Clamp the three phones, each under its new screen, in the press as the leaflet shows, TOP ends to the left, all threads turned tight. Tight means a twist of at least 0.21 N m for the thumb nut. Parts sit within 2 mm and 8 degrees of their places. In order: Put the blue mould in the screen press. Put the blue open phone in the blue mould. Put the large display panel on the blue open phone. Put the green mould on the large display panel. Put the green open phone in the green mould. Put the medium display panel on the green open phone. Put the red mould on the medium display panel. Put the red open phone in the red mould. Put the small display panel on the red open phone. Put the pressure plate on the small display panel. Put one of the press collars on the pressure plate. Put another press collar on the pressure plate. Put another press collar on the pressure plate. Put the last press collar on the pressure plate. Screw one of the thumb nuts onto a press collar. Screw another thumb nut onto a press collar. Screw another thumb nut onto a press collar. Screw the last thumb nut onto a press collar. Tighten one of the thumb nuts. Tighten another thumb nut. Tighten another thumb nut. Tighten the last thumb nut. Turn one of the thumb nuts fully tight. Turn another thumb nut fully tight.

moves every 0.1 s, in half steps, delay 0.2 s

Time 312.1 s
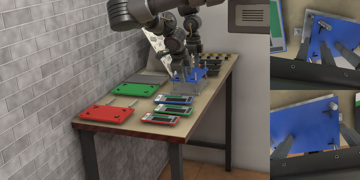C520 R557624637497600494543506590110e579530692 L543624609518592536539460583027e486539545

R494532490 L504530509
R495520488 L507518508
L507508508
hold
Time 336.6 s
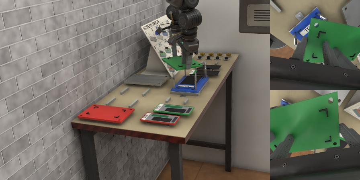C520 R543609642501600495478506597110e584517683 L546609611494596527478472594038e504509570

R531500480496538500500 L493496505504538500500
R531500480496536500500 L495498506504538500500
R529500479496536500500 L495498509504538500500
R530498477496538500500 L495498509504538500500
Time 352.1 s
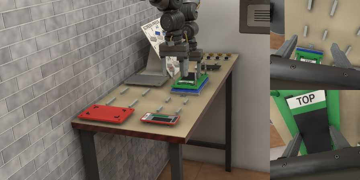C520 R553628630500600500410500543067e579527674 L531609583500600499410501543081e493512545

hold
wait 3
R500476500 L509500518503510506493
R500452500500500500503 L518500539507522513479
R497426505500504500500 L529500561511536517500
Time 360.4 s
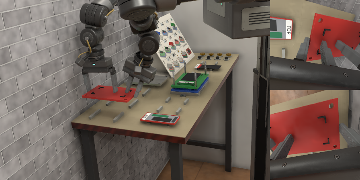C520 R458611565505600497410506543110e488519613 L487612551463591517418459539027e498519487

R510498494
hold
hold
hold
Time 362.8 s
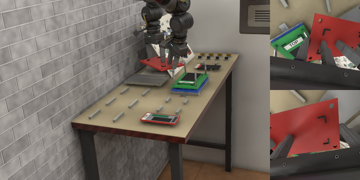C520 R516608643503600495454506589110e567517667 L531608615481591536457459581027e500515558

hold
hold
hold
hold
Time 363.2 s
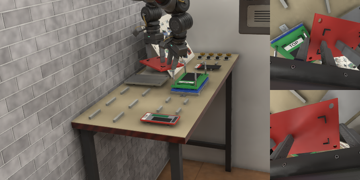C520 R515608643503600495454506588110e567517666 L530608615481591536457460581027e499515558

hold
R522502489496510498500 L502498501504512502500 B500500500
R541502487496524498500 L511498497504524502500
R557500487496532498500e526494550 L517496493504532502500
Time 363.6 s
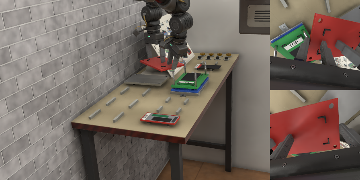C520 R515608643503600495454506588110e567517667 L530608615481591536457460581027e499515558

R562500485496536498500e524494553 L520496492504536502500
R565500484496538498500e528502551 L517496493504538500500
R563500483496538498500e528510546 L518498496504540500500
R563500483496538500500e528496542 L517498498506540501500
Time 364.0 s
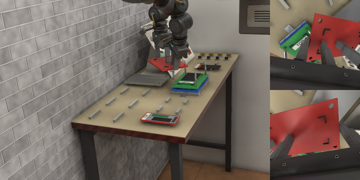C520 R525608642501600494473506596110e572516676 L534609612489592539475460588028e497516552

R562500481496538500500e523494537 L521498500506538501500
R562500481496538498500e520502531 L521496502504538500500
R563502479496538498500e519512528 L521498502504538500500
R560498480496538500500 L521496507504540500500
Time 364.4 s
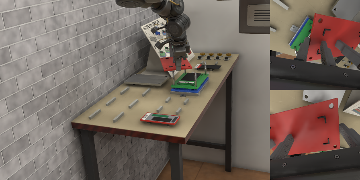C520 R537609641499600494501506600110e577516685 L537609610501591541501459591028e494519544

R560500480496538500500 L522498509504540500500
R553500481496534500500 L522498509504534500500
R544498480496530500500 L519496510505530498500
R524498484496518500500 L513496509504518497500
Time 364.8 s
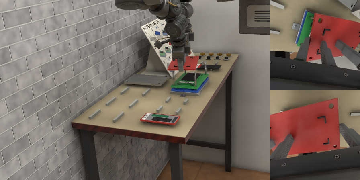C520 R550609639498600495528506596110e581518690 L541609609512592539526460588028e494520541

hold
R498498490
L505498507504500500500
L507496508
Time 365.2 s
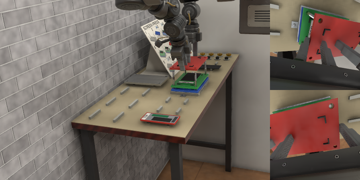C520 R556609638498600495542506591110e583520692 L543609609517591536538460583027e494520541

hold
hold
hold
R498504487 L505502507
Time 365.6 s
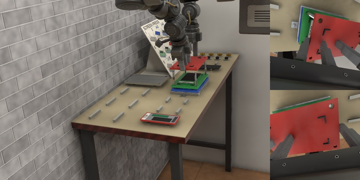C520 R556609638498600495542506591110e583520692 L544609609517591537538460583027e494520541

R500508487496502503500 L506508505503502499500
R500510487 L506510505
R498510490 L505508507
R496510491 L504508509
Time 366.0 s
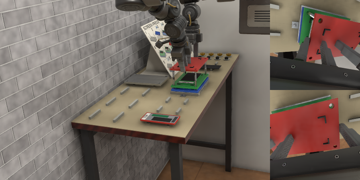C520 R557610637497600495542506590110e583520692 L544610609517592536539460583027e494521541

R496508491 L504508509
R496504491 L505504507
hold
hold
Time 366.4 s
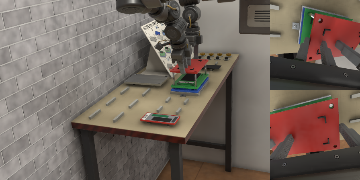C520 R557613637497600494543506590110e583522692 L544613609517592536539460583027e494523542

R498518490 L505516507
R498538490 L505536507e503532499
R496550491 L504548509e504542500
R496550491 L504548509e504542497
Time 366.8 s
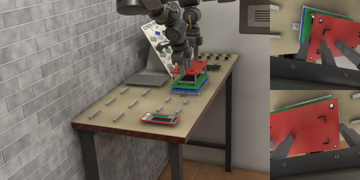C520 R557615637497600495542506590110e583524692 L544615608517592536539460583027e494525541

R497540492 L505538507
R498526490 L505524507
L505510507
R497502489 L505502507
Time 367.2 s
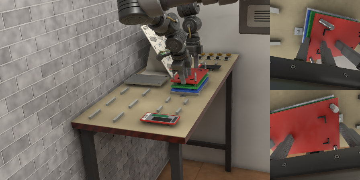C520 R557625637497600494542506590110e583531691 L544624609517592536539460583027e495532542

hold
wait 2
R502498501 L501496498
R504498509 L497496492
R506498510 L497498489
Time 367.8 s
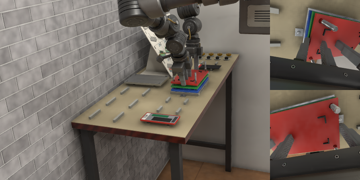C520 R557626637497600494543506590110e583533691 L544626609517592536539460583027e495534541

hold
hold
hold
R503480508500500500496 L496478491
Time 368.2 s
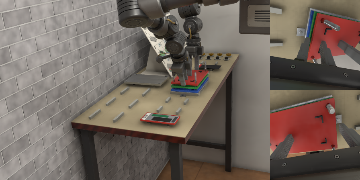C520 R558625638497600493542508590110e585532693 L543625607517591538539459582026e494534539

R509460518 L489456478500500500507
R522454541501500498500 L474454450494500503500
R534464563501500498494 L464468422488500505516e487446448
R543480581503500499500 L455484402485500508500
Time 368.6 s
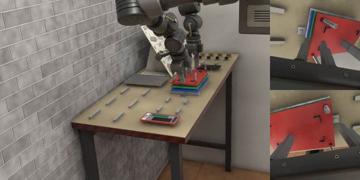C520 R558622640497600493542508590106e586529695 L542621605518591538539458582026e493530536

R549494591504502497494e572480561 L449496394483500507509
R550500594e577482556 L448502393480500508500
R546500592504500497494 L446502392482500509509
R548502593 L447502391482502509500
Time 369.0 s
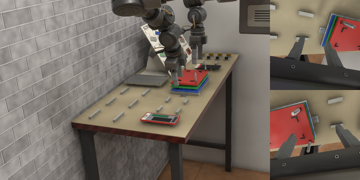C520 R567617656498600495543506590094e599524706 L533617586513595529540468586051e491522522

R548506589503500499495 L449504394482500509508
R545516582504502497500 L451514400482500509500
R539530572504502497492 L457526410483500507511
R531544561 L463540424483500507500e509530457
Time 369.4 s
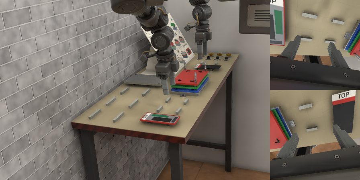C520 R576617675499600496543504590083e616522716 L522617564508598516542482589068e492517506

R525550552503500499500 L468548436485500508500e508540468
R520548540503500499500 L473548448487500507500e509542475
R515540531503500499500 L479542458491500504500e509536478
R511524517 L488526476494500503500e504522488
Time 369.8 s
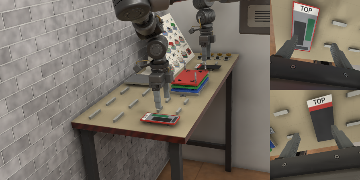C520 R583625688500600498544502590075e627526720 L514625548503600505543494590079e494522496

L496510491e500506500
R500500500502500501500
L500498500500500500500
R500500500 L500500500
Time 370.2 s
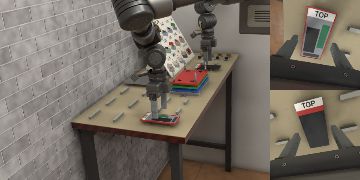C520 R586631693501600499544501590075e629529721 L511630542500600500543500590079e495527493

hold
R500508500 L500508500
R497520501 L499520502
R497528501 L500528504
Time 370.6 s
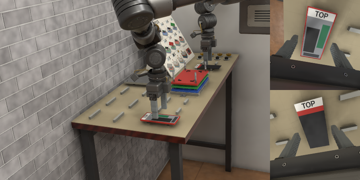C520 R586631693500600500544500590075e629529721 L511630542500600500543500590079e495527493

R497528501 L499528502
R500520500 L500518500
L501508498
hold
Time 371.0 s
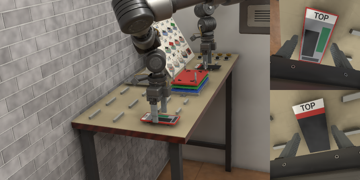C520 R585636693500600500544500590075e628532720 L511635542500600500543500590079e495530494

hold
R500500500500500500484 L500500500500500500483
hold
hold
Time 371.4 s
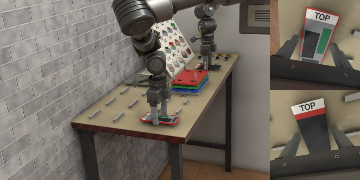C520 R585637693500600500544500590075e628533720 L511636542500600500543500590079e495531494

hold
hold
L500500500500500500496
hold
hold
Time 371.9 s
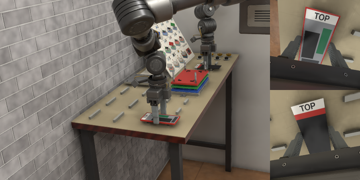C520 R585637693500600500544500590061e628533720 L511636542500600500543500590065e495531494

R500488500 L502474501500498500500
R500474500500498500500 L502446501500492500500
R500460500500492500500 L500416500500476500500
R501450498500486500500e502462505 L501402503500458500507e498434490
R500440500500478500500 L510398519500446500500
